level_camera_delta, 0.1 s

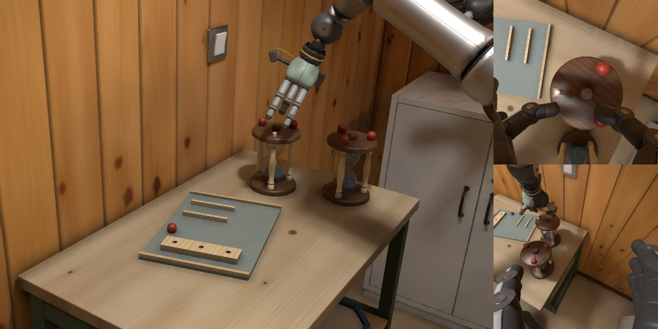R 495 287 1578, -83 54 13, 6 -15 99, 126, tips 0 -75 145, 23 74 147, 0 74 147, -23 74 147. L 114 500 1476, -39 92 2, 18 6 98, 37, tips 0 29 130, 23 -92 137, 0 -25 131, -23 -91 138. Base. Camera 1558, 2 40 91, 100 -5 0

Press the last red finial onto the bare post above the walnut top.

R499500500500500500500 L464507465500509500506t500502500i500491493m500496499r500490492 B500500500
